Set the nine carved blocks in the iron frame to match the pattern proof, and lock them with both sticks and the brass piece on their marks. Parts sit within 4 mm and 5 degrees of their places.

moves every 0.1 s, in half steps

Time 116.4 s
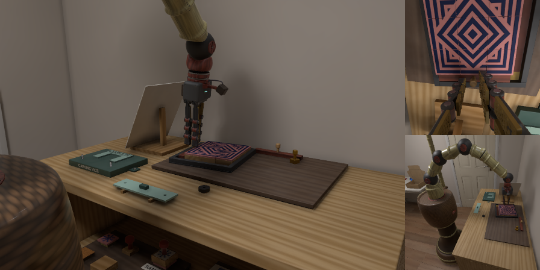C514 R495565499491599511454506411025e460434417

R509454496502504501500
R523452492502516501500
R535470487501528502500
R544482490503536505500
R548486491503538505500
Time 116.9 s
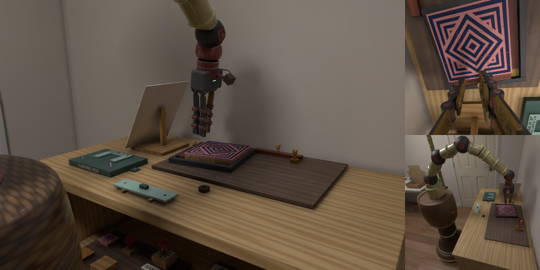C514 R503557498492599515436506423025e463430413

R547488488503536503500
R545488488503536503500
R543490487503538503500
R545492488505538504500
R545494488505536504500
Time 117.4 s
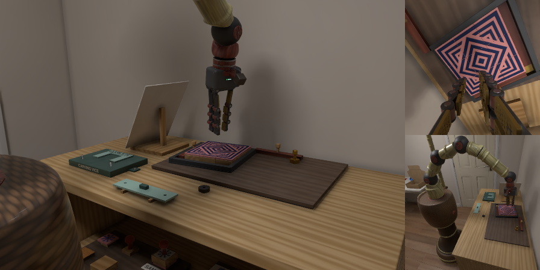C514 R515555496495598520413506450025e468429410

R547494486504536501500
R545494488504536501500
R545494488504538501500
R545494488506538502500
R545496488506536500500
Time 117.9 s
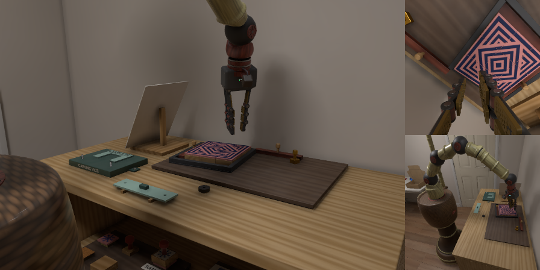C514 R528555493501597525402505483025e472430407

R546496486504536499500
R545496488504536499500
R544496490504536499500
R543498489506538500500
R545498488506538500500
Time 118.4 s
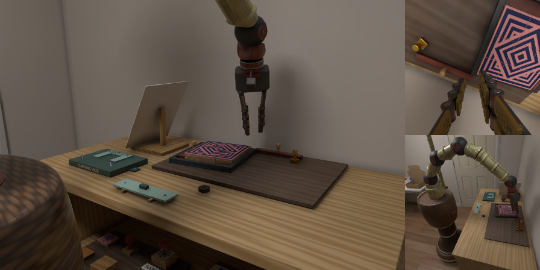C514 R540555491510596527402505518025e475430405

R545498488504536499500
R544498490505536497500
R544500492505536497500
R543502489505536497500
R540506491505534497500
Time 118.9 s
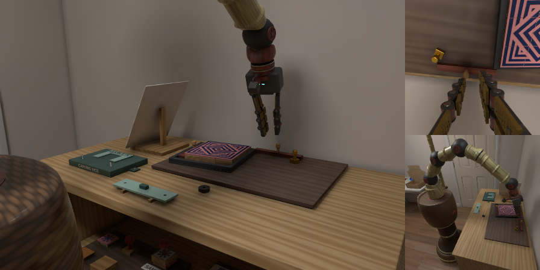C514 R552556488520594526413505550025e478433405

R529510494502526499500
R516512496502514499500
R507508498501506498500
hold
hold
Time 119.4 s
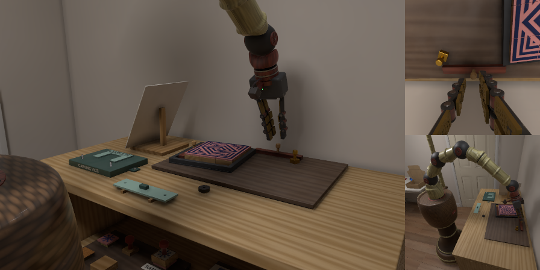C514 R556559488524594525419505558025e480436406

hold
R500514500
R501530502
R503536503500498500500
R507526504
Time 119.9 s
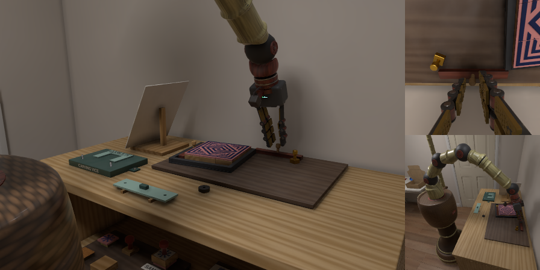C514 R556565490524594524418505558025e481440408

R506516502
R502508499502500501482
R501502498
R501498498
hold
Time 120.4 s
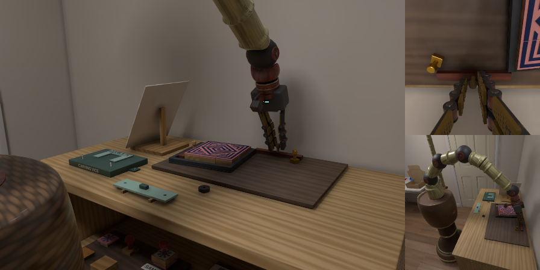C514 R557568490523594525418505558016e482442409

hold
hold
hold
hold
R499474498
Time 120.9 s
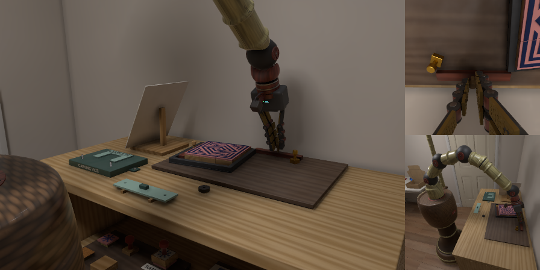C514 R557568490523594525418505558012e482442409

R497448497
R484424491
R464420481500498500500
R439434474500496500500
R416458466498494501500
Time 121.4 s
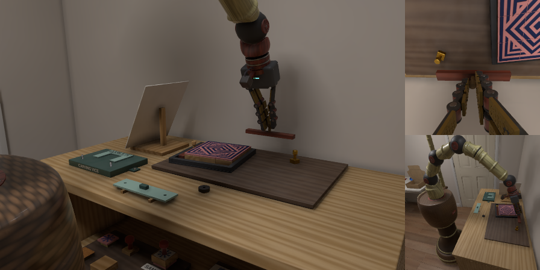C514 R547551486524594526417505556012e475428403

R405480463498494501500
R405486463499494502500
R403496460499494502500
R403502460499494502500
R403508460499494502500
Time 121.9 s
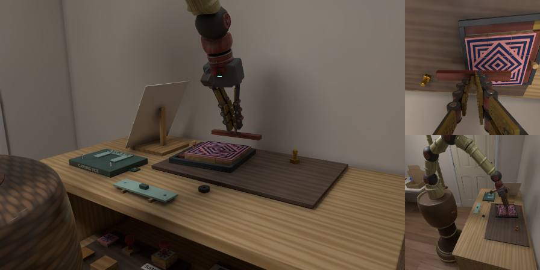C514 R521550476522594527414505551012e461414396

R405514463499494502500
R410524464498494501500
R420532467499494502500
R448536479
R477532487500498500500
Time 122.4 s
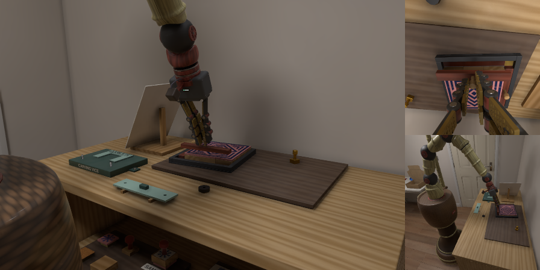C514 R501558469521594528412505548012e452411393

R495518495
R499504498
R499496498
hold
hold
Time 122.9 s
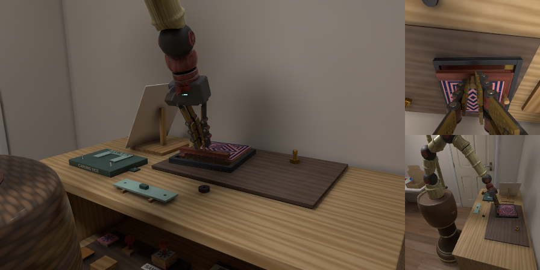C514 R501560469521594528412505547012e452412395

R497498495502498499500
R496502493
R496506493505500497500
R497506495505500497500
R499506498505500497500
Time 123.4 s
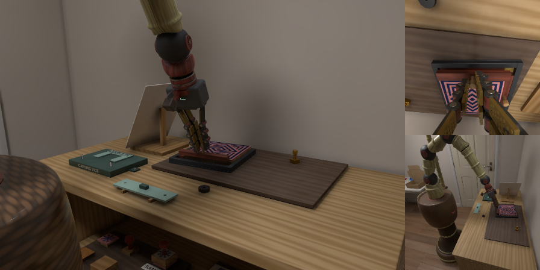C514 R500562468522593531412506547012e452413394

R501506498
R501504498502500499500
R502502501
R502498501
R501496502
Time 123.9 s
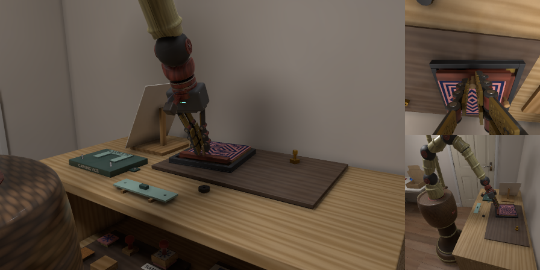C514 R501563469523592532412506547012e452414395

hold
hold
hold
R501500496
R499504496
R499508496
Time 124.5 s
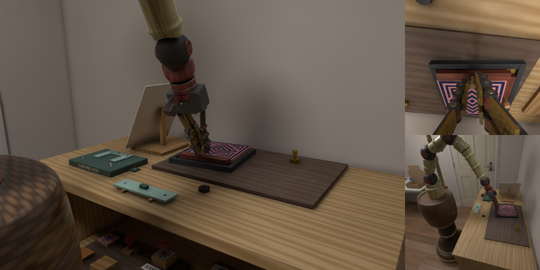C514 R501564469523592532412506547012e453415395

R501508498
R503506497
R505506495
R504504493
R504502493500500500513
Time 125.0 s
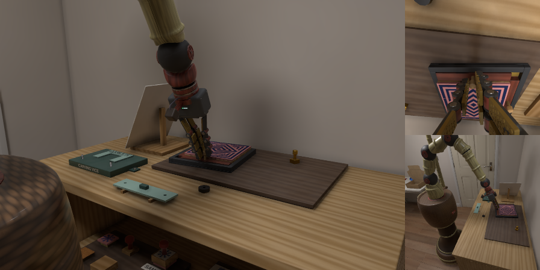C514 R502567469523592532412506547011e454417396

R502500494
R501500496
hold
hold
hold
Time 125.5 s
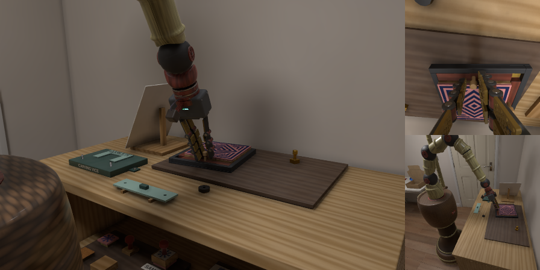C514 R502567469523592532412506547025e454417396

hold
hold
R499498498
hold
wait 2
R499474496
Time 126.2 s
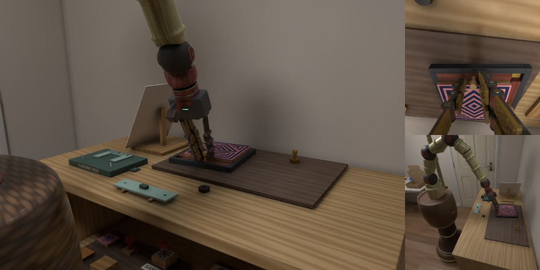C514 R502567469523592532412506547025e454417396

R503452497
R527436501500508500500
R550438500499516502500
R576448503499522502500
R593468503498526501500
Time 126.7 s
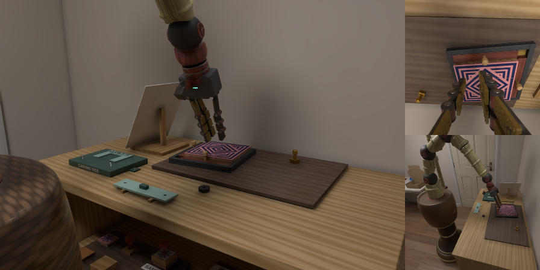C514 R512553469525592529417505555025e455411392

R601482503498526501500
R600488505498526501500
R599494503498526499500
R598496500500526500500
R598502500500528500500
